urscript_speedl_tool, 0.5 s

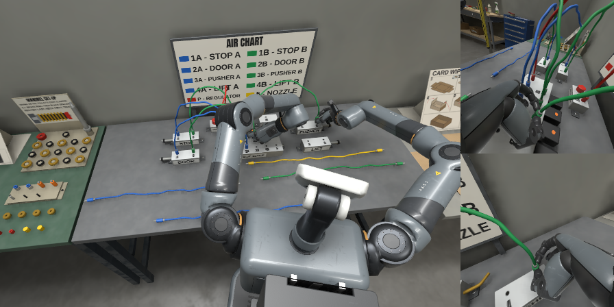R 383 789 851, -58 74 34, 61 12 79, 0, tips 16 35 108, 25 58 109, 6 45 63, -13 42 57. L 84 787 766, -38 70 60, 74 -17 66, 1, tips 17 -33 107, 25 -57 109, 6 -46 63, -14 -43 56. Base. Camera 854, -2 77 64, 100 3 0

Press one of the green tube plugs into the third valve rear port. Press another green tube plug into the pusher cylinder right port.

speedl(in_tool([-0.001, -0.001, 0.001, 0.00, 0.00, 0.00]), a=5) # right
rq_move(255) # right
set_thumb([0.000, 0.000, 0.000]) # right
set_index([0.000, 0.000, 0.000]) # right
set_middle([0.000, 0.000, 0.000]) # right
set_ring([0.000, 0.000, 0.000]) # right
speedl(in_tool([-0.007, -0.001, 0.009, -0.01, 0.02, -0.01]), a=5) # left
rq_move(255) # left
set_thumb([0.000, 0.000, 0.000]) # left
set_index([0.000, 0.000, 0.000]) # left
set_middle([0.000, 0.000, 0.000]) # left
set_ring([0.000, 0.000, 0.000]) # left
set_base([0.000, 0.000, 0.000])
